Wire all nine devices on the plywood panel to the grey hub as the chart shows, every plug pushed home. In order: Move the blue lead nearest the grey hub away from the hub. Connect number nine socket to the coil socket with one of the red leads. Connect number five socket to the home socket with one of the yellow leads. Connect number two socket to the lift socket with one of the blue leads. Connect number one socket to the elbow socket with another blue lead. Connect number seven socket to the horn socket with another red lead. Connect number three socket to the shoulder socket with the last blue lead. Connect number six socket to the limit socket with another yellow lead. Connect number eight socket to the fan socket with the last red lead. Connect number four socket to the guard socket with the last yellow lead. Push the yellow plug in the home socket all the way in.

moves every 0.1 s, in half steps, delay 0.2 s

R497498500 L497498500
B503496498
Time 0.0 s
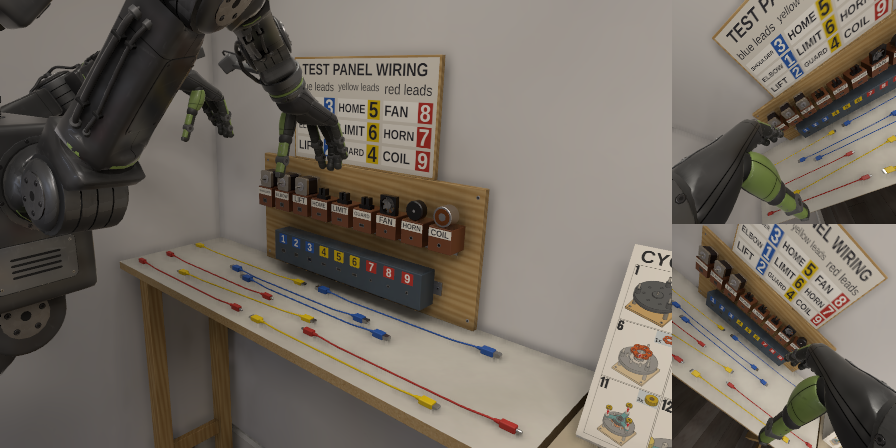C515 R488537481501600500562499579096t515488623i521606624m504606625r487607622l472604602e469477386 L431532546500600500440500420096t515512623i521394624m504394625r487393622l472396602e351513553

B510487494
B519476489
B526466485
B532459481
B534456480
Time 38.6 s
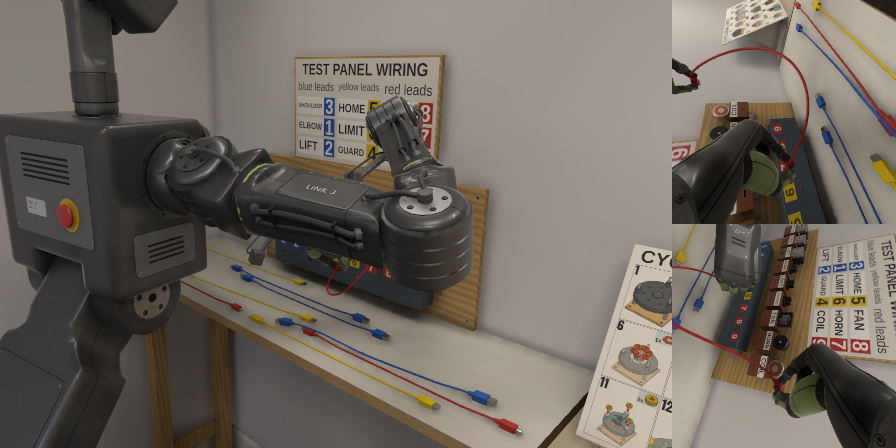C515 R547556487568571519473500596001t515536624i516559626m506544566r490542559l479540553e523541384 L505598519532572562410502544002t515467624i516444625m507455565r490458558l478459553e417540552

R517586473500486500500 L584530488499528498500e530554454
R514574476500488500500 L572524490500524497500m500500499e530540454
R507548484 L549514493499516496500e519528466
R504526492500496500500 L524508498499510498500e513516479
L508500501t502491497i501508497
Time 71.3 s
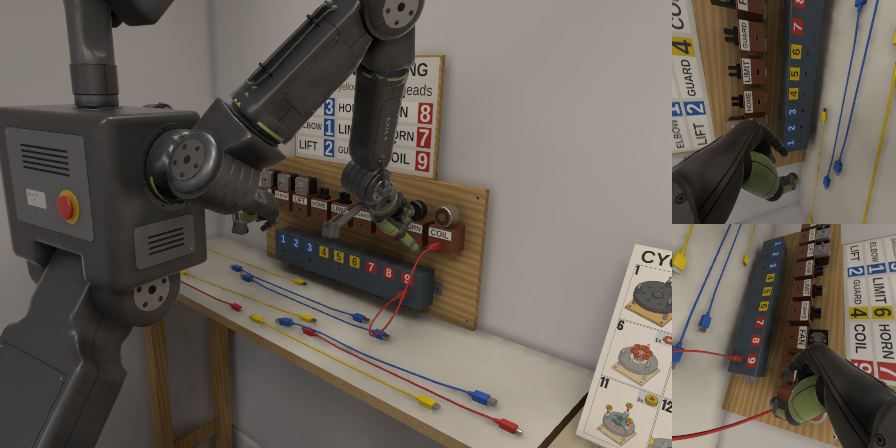C515 R538578503568571519476497597015t515525624i515569625m506543574r490540566l478539559e514475437 L452587553468570564411500455015t515475624i515432625m507457574r490459566l479461559e398530564

R318644620496576498500e637800677 L428534539500486500500
R287670632496592498500e619792713 L422536544500482500500
R268682625496606498500e621792711 L415534545500478500500
R264680595496620498500e621776711 L409530544500472500500e430518509
R295658548486632502500 L426526536500474500500
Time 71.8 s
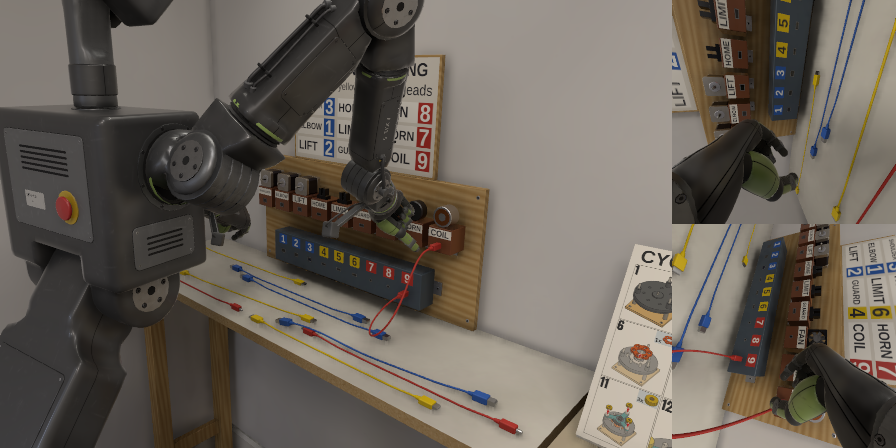C515 R537578504569570520476495597015t515525624i515569625m506543574r490540566l478539559e514475436 L432597563460570559417500444015t515475624i515432625m507457574r490459566l479461559e381533569

R344610515470632501500e544672606 L462514516500486500500
Re518600550 L490498500
Re504532507
Re500504497
Re500506500
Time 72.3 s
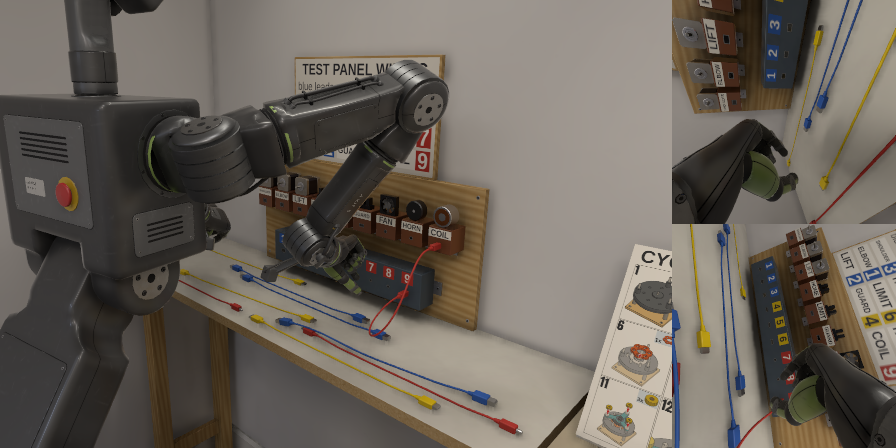C515 R513601509558577528493471595015t515525624i515569625m506543574r490540566l478539559e529507463 L420601569452571553426501433015t515475624i515432625m507457574r490459566l479461559e370536570

Re500508500
Re500508500
R499498498500500500500
hold
L497498497
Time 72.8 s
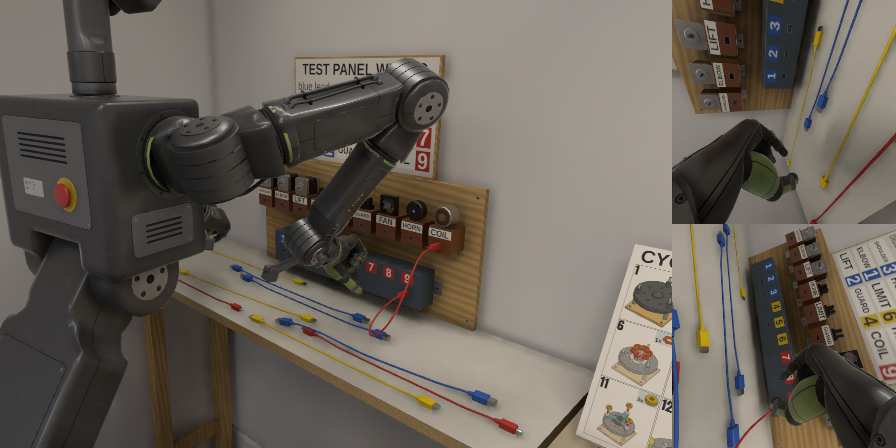C515 R513601508557577528493471595015t515525624i515569625m506543574r490540566l478539559e529507462 L420601569452570553426500433015t515475624i515432625m507457574r490459566l479461559e370535570

hold
hold
hold
R500496500
R503494500501500502500
R507492499503500503500
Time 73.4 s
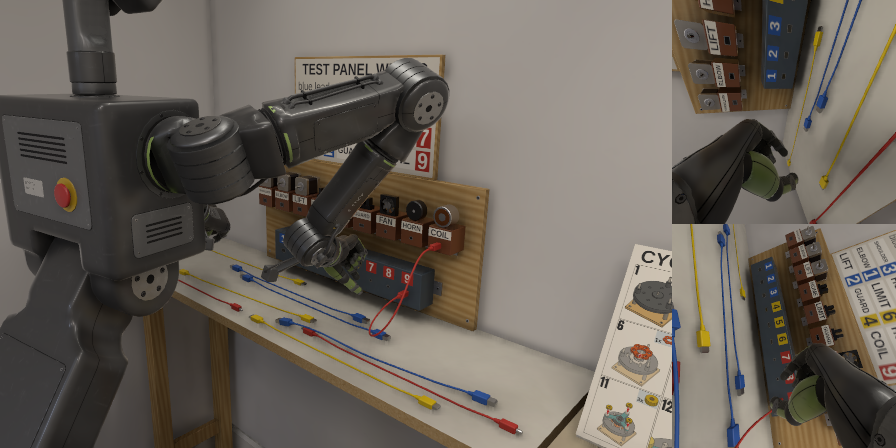C515 R513601508557577528493471595015t515525624i515569625m506543574r490540566l478539559e529507462 L419601569452570553426501433015t515475624i515432625m507457574r490459566l479461559e370536570

R509488498504500505500
R512486498505500506500e502482480
R514482498506500508500
R516480497506500508500
R516478497506500511500
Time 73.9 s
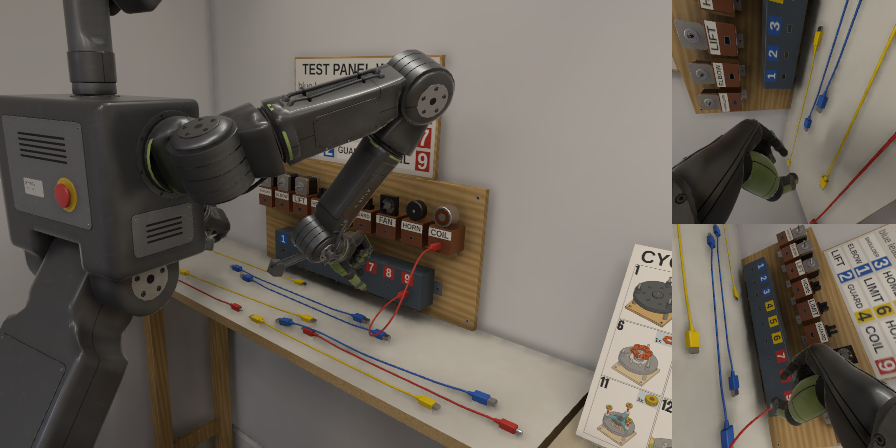C515 R515598508554579530494468594015t515525624i515569625m506543574r490540566l478539559e530504458 L419601569452570553426501433015t515475624i515432625m507457574r490459566l479461559e370536570

R517476496507500512500
R518474493509500514500e500474450
R516472492507500515500
R514472489507500518500
R510472487508498519500
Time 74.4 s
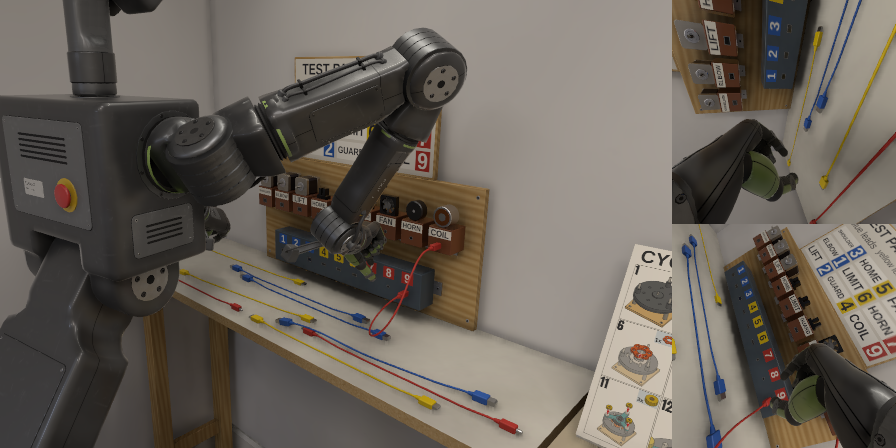C515 R520592508545582536498461592015t515525624i515569625m506543574r490540566l478539559e531497445 L420601569452570553426500433015t515475624i515432625m507457574r490459566l479461559e370536570

R507474484508498519500
R504476483507498520500
R497478481506496523500
R492480481508494525500
R485484482506494526500e493518420
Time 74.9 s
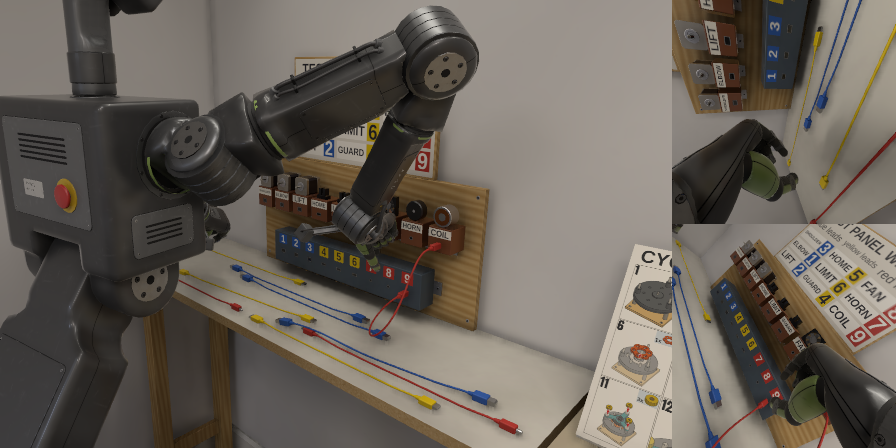C515 R522586504528586542504455589015t515525624i515569625m506543574r490540566l478539559e530493426 L420601569452570553426501433015t515475624i515432625m507457574r490459566l479461559e370536570

R478488479503492526500e492528421
R471494480502490527500e493536425
R463498484500488528500e492544431
R457502486499486527500e493554438
R451504488496484527500e495560447
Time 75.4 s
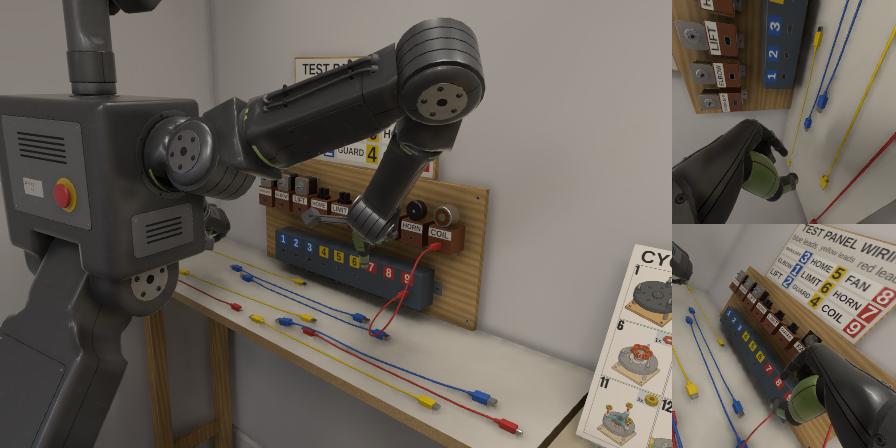C515 R516583499502588547509453588015t515525624i515569625m506543574r490540566l478539559e528499404 L420601569452570553426501433015t515475624i515432625m507457574r490459566l479461559e370535570

R444508492495482525500e497568459
R439512496494480524500
R439514499491478520500
R438516500487476516500e505578493
R436518504485474513500e507584505 Le500500500
